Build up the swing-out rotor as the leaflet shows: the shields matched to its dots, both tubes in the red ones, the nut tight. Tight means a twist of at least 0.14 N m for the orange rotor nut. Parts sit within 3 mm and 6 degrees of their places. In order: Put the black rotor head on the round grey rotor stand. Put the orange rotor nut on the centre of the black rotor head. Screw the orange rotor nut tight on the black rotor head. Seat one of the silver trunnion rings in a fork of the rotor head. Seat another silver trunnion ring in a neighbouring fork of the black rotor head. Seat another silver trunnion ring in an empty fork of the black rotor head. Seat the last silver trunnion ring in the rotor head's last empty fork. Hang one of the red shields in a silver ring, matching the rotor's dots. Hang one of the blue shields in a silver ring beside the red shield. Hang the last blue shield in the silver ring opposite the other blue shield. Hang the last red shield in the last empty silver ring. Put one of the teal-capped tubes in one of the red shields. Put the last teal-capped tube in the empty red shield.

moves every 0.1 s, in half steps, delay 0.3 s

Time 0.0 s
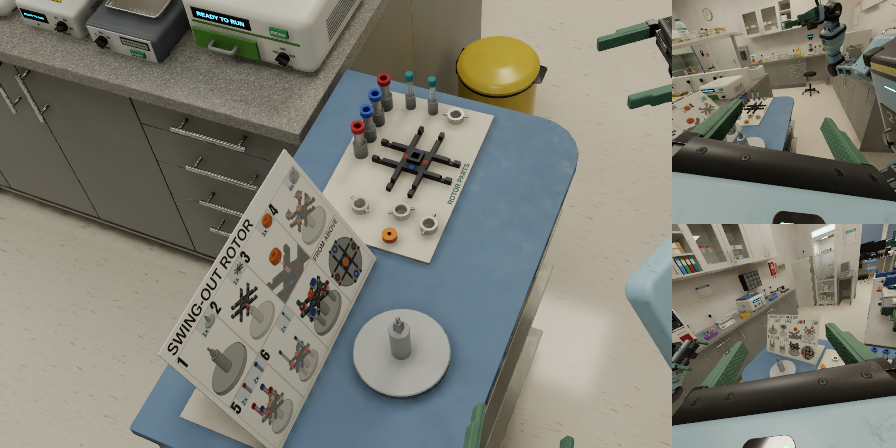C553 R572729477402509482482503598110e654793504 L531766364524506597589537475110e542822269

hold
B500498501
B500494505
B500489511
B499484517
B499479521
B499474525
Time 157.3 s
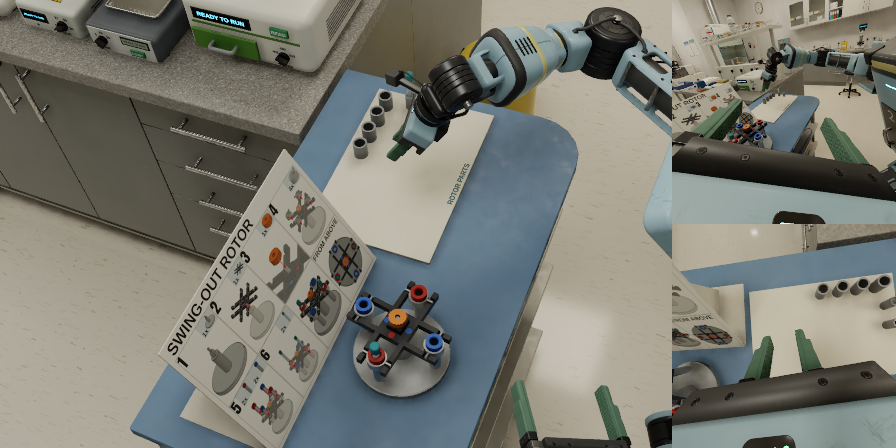C553 R493806520452586517533500594032e590775541 L543766376490506599592537507110e586822290

R514510608502520501500
R515510606502520501500
R515510606501520503500
R514508604499518502500
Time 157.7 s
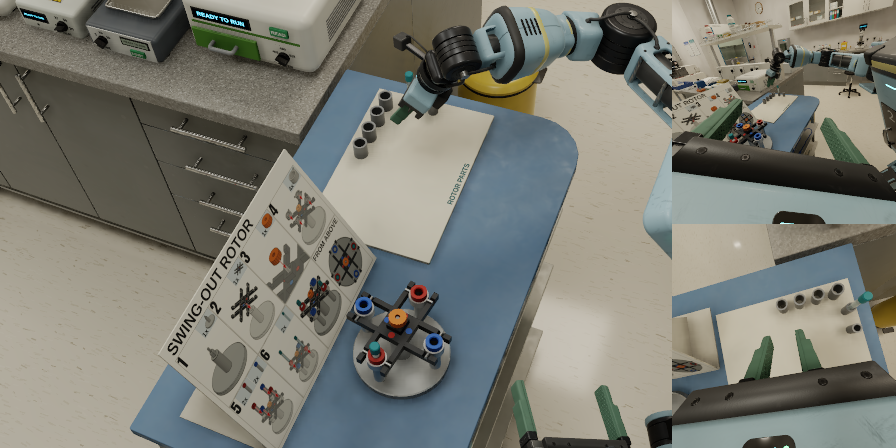C553 R496808540454585523545500589032e595777544 L543766376490506599592537507110e586822290

R514510599500518500500
R512518582502516501500
R508526559502510501500
R504524534502506501500
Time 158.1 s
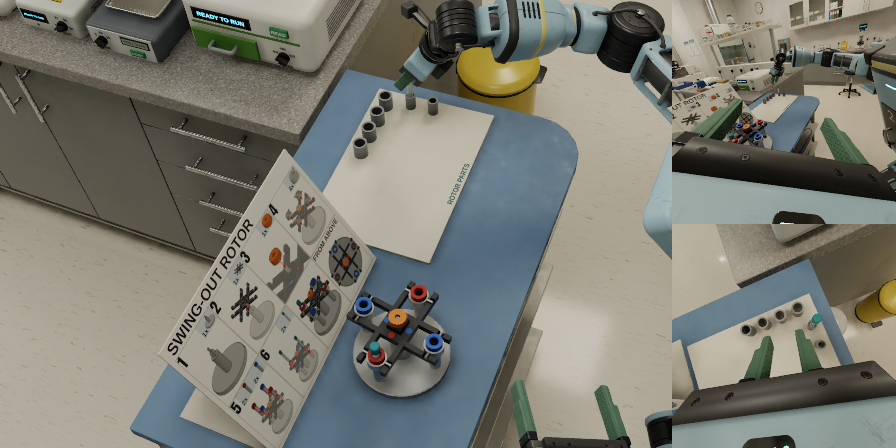C553 R500810567457585531559500581032e599778545 L543766376490506599592538507110e586822290

R502520511
R501512503
hold
hold
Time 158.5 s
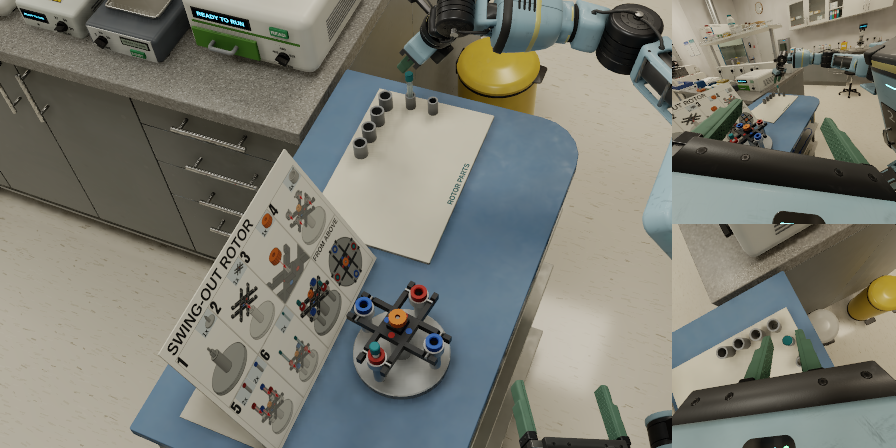C553 R501815577459585534564500577032e599779545 L543766376490506599592537507110e586822290

hold
hold
R499512497e504494501
R499524497
R498534499497500501500
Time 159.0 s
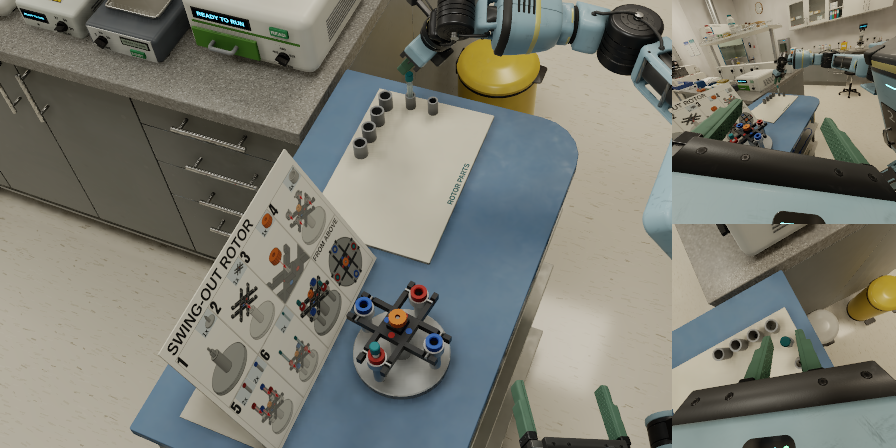C553 R501816578459584535565500576032e599779545 L543766376490506599592537507110e586822290

R498538499
R500532500
R501520498
R501510498
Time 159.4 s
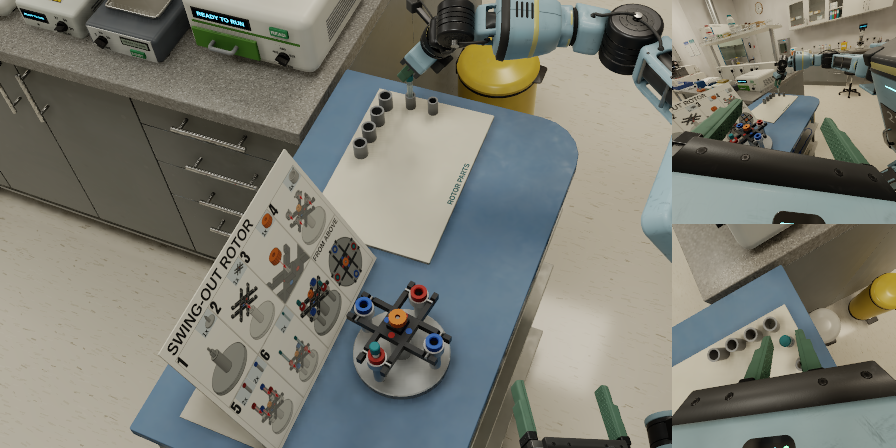C553 R501822578459585534565501576032e599779546 L543765376490506599592538506110e586822290

hold
hold
R498500499500498500480
hold
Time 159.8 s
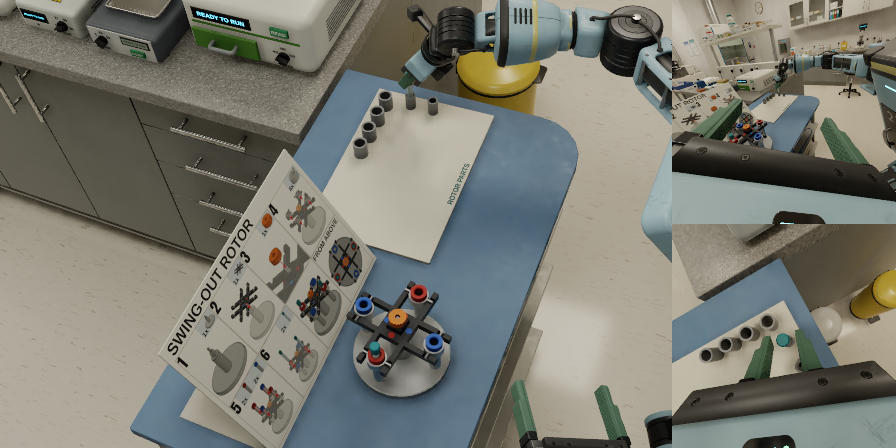C553 R501826577459585534565501576032e600781546 L543766376490506599592538507110e586822290

R500500500500500500500
hold
hold
R500500500500500500494
hold
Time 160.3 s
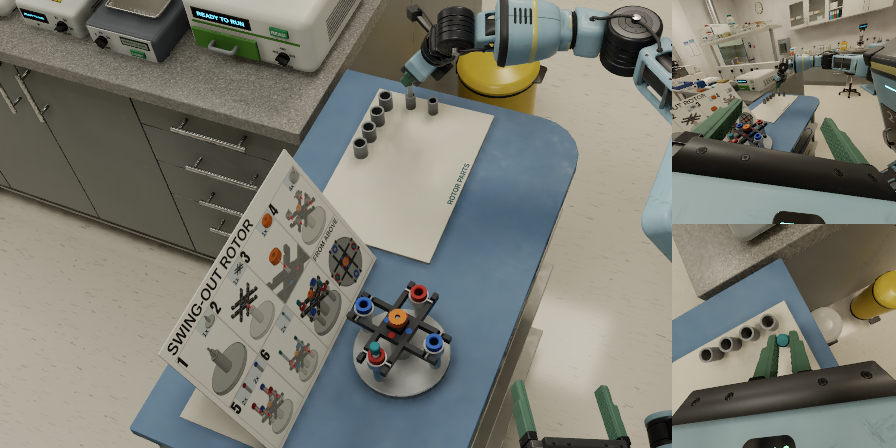C553 R501826577459585534564501577016e600781546 L543766376490506599592537507110e586822290

hold
R500484500
R500464500
R501438498
R500416494
R499412474500496500500
R500422449500490500500
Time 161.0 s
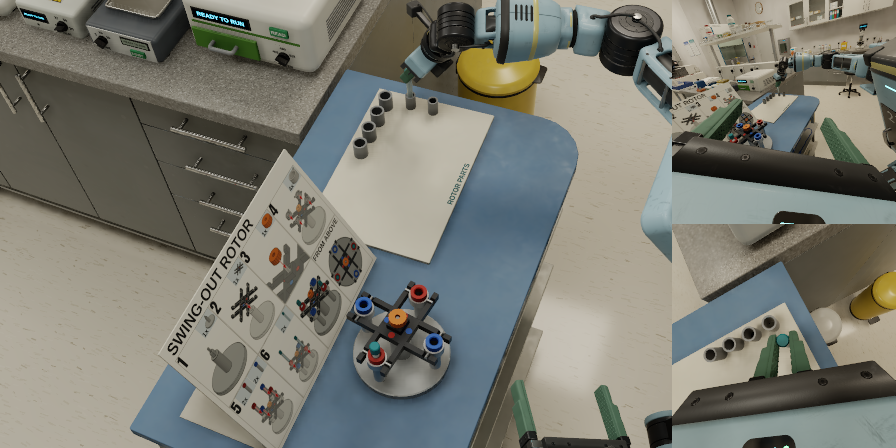C553 R501822577459585534564501577016e600780546 L543766376490506599592537506110e586822290

R500450421500484500500
R498474403500482500500
R497488396501480498500
R496492393500480500500e500494500
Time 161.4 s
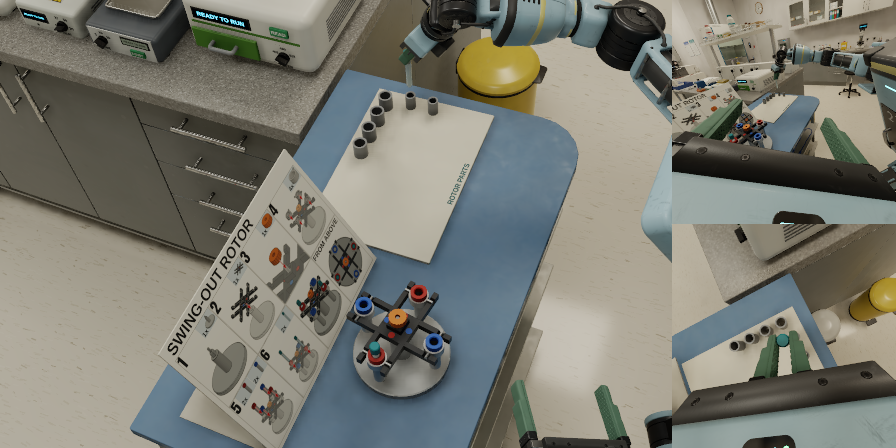C553 R501804571457585532561501579016e599776545 L543766376490506599592537506110e586822290

R496494393498480499500e494490498
R498492394498480499500
R498494392500480500500
R498492394500480500500
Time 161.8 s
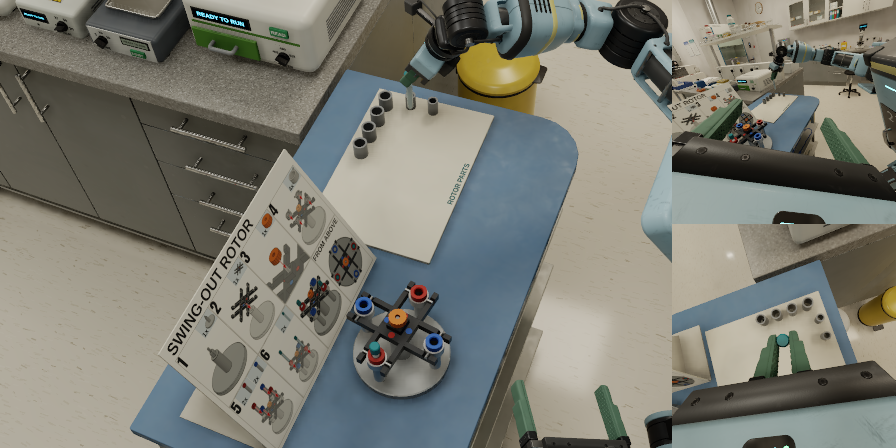C553 R500800546453584525548500588016e599775545 L543765376490506599592538506110e586822290

R498492392498480499500
R499492395498480499500
R499492395500480500500
R498492394500478500500e462484477
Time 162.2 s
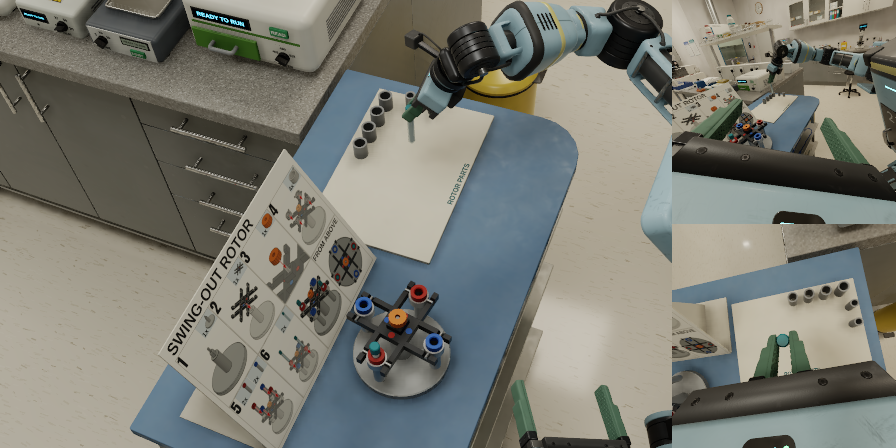C553 R500798523449584518534501594016e594774543 L543765376490506599592537506110e586822290

R498492394500480500500
R498490394500480500500
R498494392498480499500
R498492394498480499500
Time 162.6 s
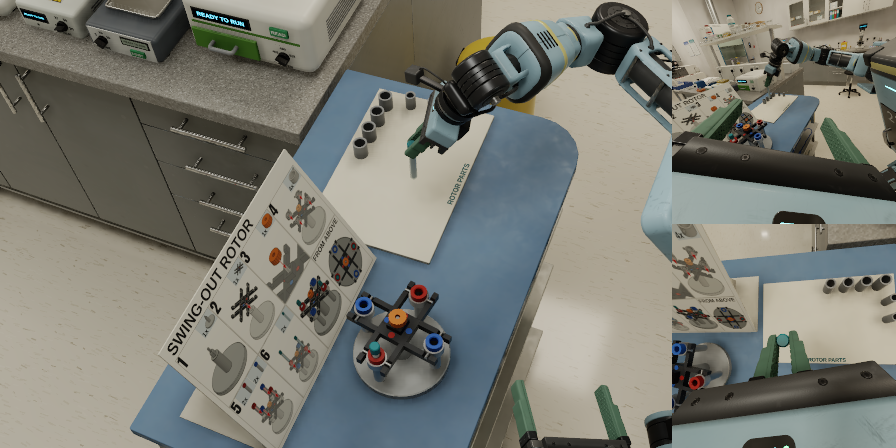C553 R500796500448585510519501598016e587771538 L543765376490506599592538506110e586822290

R499492395500480500500e454484459
R499492395500480500500e455478455
R499490395500480500500
R500492399500480500500
